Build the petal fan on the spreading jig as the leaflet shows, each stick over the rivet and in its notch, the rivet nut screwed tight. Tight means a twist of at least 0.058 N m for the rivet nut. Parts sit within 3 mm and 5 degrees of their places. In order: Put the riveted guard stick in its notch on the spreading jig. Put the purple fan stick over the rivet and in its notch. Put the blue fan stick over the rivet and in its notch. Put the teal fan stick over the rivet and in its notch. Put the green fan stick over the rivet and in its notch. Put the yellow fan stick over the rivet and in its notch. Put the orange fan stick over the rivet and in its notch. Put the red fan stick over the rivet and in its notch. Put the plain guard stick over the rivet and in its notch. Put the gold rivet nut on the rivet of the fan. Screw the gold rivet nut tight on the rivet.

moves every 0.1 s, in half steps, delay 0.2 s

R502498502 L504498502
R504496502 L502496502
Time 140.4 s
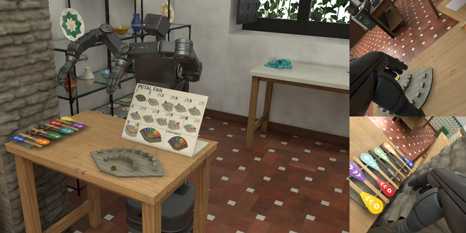C521 R349644757500600500457500410081t513490603i518589604m503590605r489590602l476588586e390585844 L427630681500600500543500590081t513510603i518411604m503410605r489410602l476412586e511580682

R504488502e498490498 L502488502e498490500
R504478500e498478498 L502478500e498480500
R502464500e498464498 L504466500e500466500
R502452500e498456498 L504454502e500456500
R502440502e500450500 L504442502e500448500
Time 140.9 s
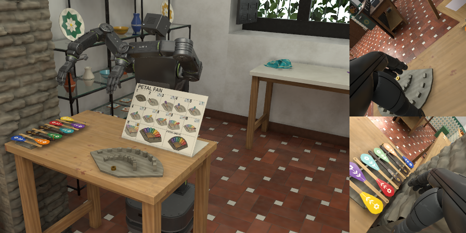C521 R349642757500600500457500410081t513490603i518589604m503590605r489590602l476588586e390584844 L427629681500600500543500590081t513510603i518411604m503410605r489410602l476412586e511579682

R504434502e500446502 L504432502e500442502
R502432502e500444502 L502432502e500442502
R502436502e500444500 L502436502e498442500
R502440502e498444500 L502442502e498444500
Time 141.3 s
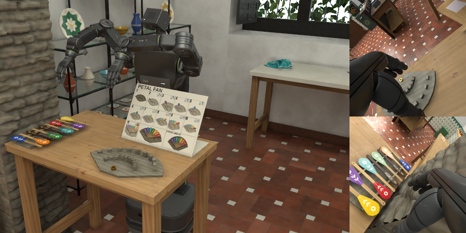C521 R349634757500600500457500410081t513490603i518589604m503590605r489590602l476588586e390577844 L427621681500600500543500590081t513510603i518411604m503410605r489410602l476412586e511571682

R502442500e498444500 L504442500e498444500
R504444500e498444498 L504446500e500444500
R504442500e498444500 L504444500e500444500
R504444502e498444500 L504444502e498444500
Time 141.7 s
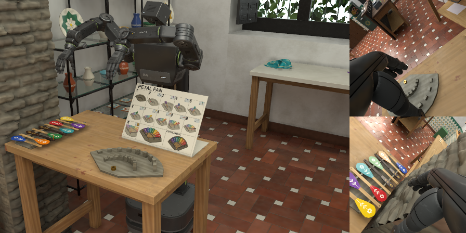C521 R349624757500600500457500410081t513490603i518589604m503590605r489590602l476588586e390568844 L427611681500600500543500590081t513510603i518411604m503410605r489410602l476412586e511562682

R504442502e498444500 L504442502e498444500
R502444502e498444500 L502444502e498444500
R502440502e498444498 L502442502e498444500
R502440502e498444498 L502440502e498444500
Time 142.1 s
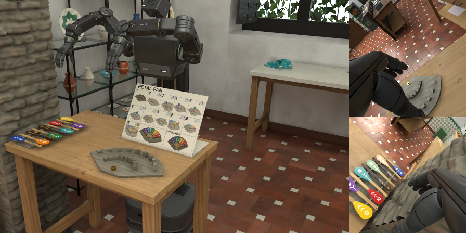C521 R349616757500600500457500410081t513490603i518589604m503590605r489590602l476588586e390559844 L427602681500600500543500590081t513510603i518411604m503410605r489410602l476412586e511553682

R504442502e498444498 L504442502e498444500
R504442502e498444498 L504444502e500444500
R504444502e498444498 L504444500e500446500
R504444502e498444498 L504444500e498446500
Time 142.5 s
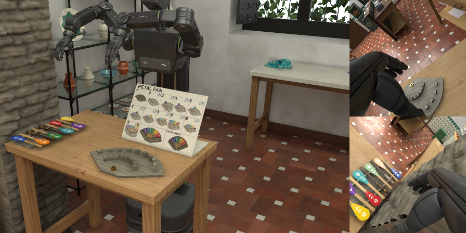C521 R349607757500600500457500410081t513490603i518589604m503590605r489590602l476588586e390550844 L427593681500600500543500590081t513510603i518411604m503410605r489410602l476412586e511544682

R502444500e498444498 L504444500e498446500
R502444500e498446498 L504444502e498446500
R502444500e498446498 L504446502e498448500
R504444502e498448500 L502446502e498448500
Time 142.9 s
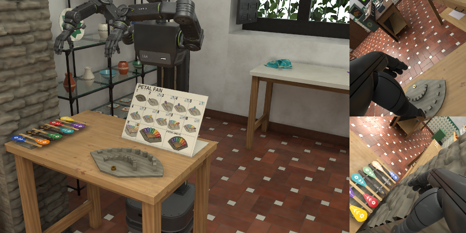C521 R349598757500600500457500410081t513490603i518589604m503590605r489590602l476588586e390541844 L427584681500600500543500590081t513510603i518411604m503410605r489410602l476412586e511535682

R504446502e498446500 L502446502e498448500
R504452502e498446500 L504452502e498448498
R504460502e496450498 L504460502e498454498
R504472502e496464498 L504474502e498468498
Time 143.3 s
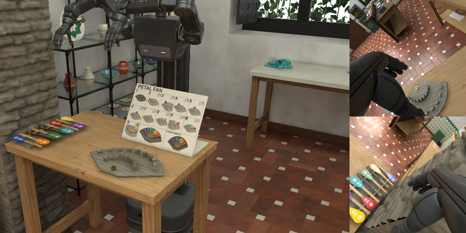C521 R349589757500600500457500410081t513490603i518589604m503590605r489590602l476588586e390533844 L427576681500600500543500590081t513510603i518411604m503410605r489410602l476412586e511527682

hold
hold
hold
hold
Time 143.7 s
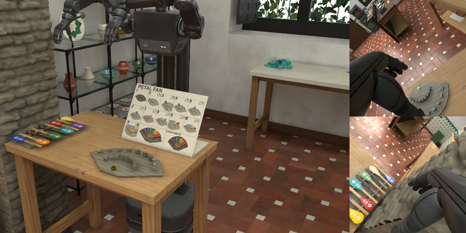C521 R349584757500600500457500410081t513490603i518589604m503590605r489590602l476588586e390526844 L427571681500600500543500590081t513510603i518411604m503410605r489410602l476412586e511521682

B499501499
B497503496
B493507490
B488512483
B483517477
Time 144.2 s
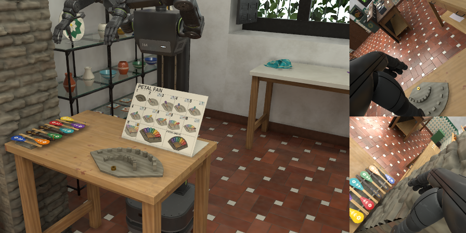C521 R349584757500600500457500410081t513490603i518589604m503590605r489590602l476588586e391526845 L427571682500600500544500590081t513510603i518411604m503410605r489410602l476412586e512521682

B479522471
R508496504 B475527465
B471531459
B468535454
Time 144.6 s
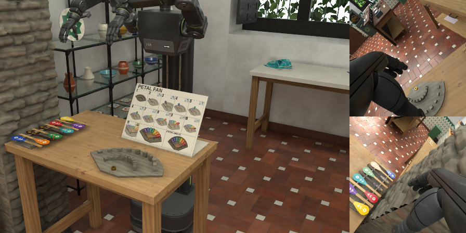C521 R356584769500600500451500413081t513490603i518589604m503590605r489590602l476588586e404526853 L429571688500600500549500587081t513510603i518411604m503410605r489410602l476412586e514521684

B465539449
B462543445
B458546440
B456549436
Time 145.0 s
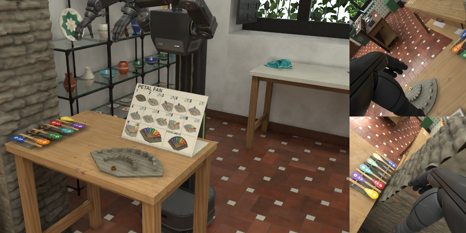C521 R374584790500600500440500420081t513490603i518589604m503590605r489590602l476588586e431526868 L436571702500600500560500580081t513510603i518411604m503410605r489410602l476412586e519521686

B454551433
B452554430
B450556428
B450557426
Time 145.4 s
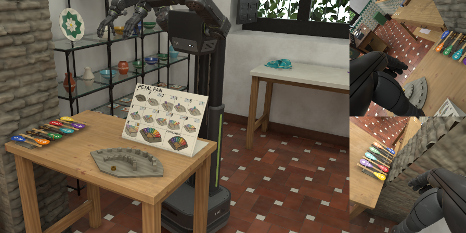C521 R403584817500600500427500431081t513490603i518589604m503590605r489590602l476588586e473526883 L448571719500600500573500568081t513510603i518411604m503410605r489410602l476412586e527521688

B449558425
B448559424
B448559424
B449559424
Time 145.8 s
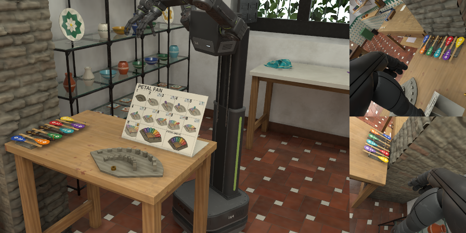C521 R441584841500600500415500448081t513490603i518589604m503590605r489590602l476588586e523526891 L465571735500600500585500552081t513510603i518411604m503410605r489410602l476412586e536521689

B449558425
B450557426
B451556429
B453554431
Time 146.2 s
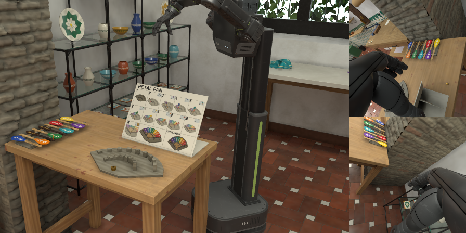C521 R486584857500600500405500468081t513490603i518589604m503590605r489590602l476588586e577526889 L487571749500600500595500532081t513510603i518411604m503410605r489410602l476412586e546521689

B455551434
B457548437
B459545442
B462541446
